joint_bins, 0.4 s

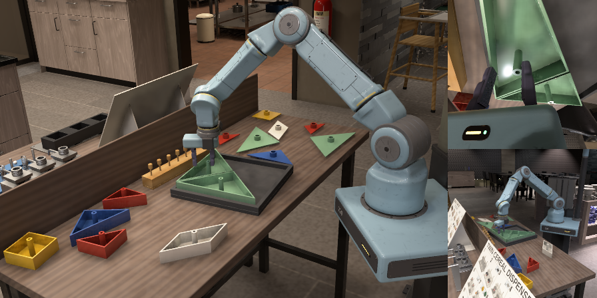R joints 54 48 30 96 -46 52 -102, 509 -312 863, 0 0 -100, -98 20 0, 42. Torso joints 506. Base. Camera 615 1082 1530, -10 -91 -41, -99 13 -4

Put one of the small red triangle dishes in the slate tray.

129 121 131 127 131 137 123 179 128 128 128 128
